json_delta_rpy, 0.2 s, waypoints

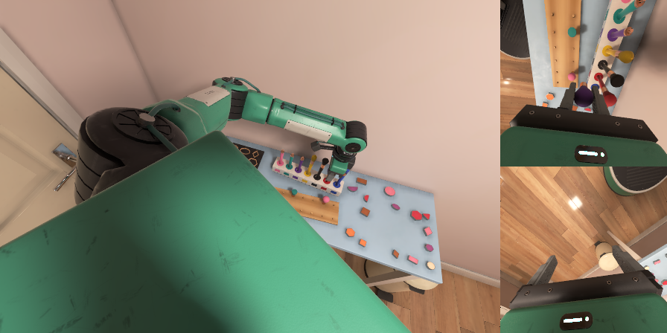R 409 -560 254, 0 0 -100, 0 100 0, 110. L 582 196 176, 0 1 -100, 87 50 0, 30. Base. Head 52 57. Camera 98 53 863, 33 43 -84, 79 -62 0

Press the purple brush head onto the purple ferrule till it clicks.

{"right": {"position": {"x": -0.1, "y": -0.1, "z": 0.0}}, "left": {"position": {"x": -10.7, "y": 59.0, "z": 30.3}, "rotation": {"roll": 0.0, "pitch": 0.1, "yaw": -1.0}, "grip": 0.00}}
